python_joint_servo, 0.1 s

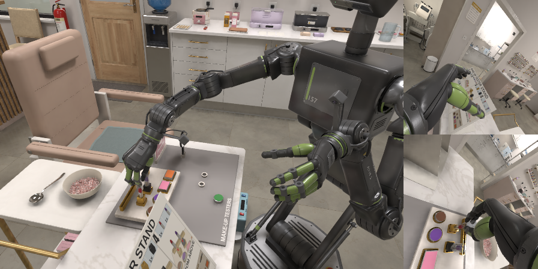R joints 65 33 -64 68 53 -53 6, 673 -211 137, 12 -12 -99, 90 42 6, 9, tips 15 33 124, 23 54 125, 5 59 125, -10 43 56, -22 41 51. L joints 23 14 -17 140 -10 -81 95, 506 151 379, 79 -54 -29, -60 -78 -17, 96, tips 15 12 123, 21 -106 124, 4 -106 125, -13 -107 122, -28 -104 102. Torso joints 451. Base. Camera 860 415 738, -47 -69 -56, -84 55 2
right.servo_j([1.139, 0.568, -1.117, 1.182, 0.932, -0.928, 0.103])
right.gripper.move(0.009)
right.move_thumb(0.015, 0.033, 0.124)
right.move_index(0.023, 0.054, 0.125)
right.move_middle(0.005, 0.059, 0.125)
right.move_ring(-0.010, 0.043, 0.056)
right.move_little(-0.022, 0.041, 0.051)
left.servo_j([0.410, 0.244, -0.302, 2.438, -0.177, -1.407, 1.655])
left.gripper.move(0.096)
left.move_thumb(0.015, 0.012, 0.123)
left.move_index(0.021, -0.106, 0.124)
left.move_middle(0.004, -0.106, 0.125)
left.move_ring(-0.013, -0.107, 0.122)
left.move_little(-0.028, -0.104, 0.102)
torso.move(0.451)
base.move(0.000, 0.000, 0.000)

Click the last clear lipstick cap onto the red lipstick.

right.servo_j([1.129, 0.565, -1.118, 1.172, 0.928, -0.915, 0.099])
right.gripper.move(0.000)
right.move_thumb(0.014, 0.055, 0.116)
right.move_index(0.021, 0.046, 0.121)
right.move_middle(0.005, 0.046, 0.119)
right.move_little(-0.021, 0.041, 0.052)
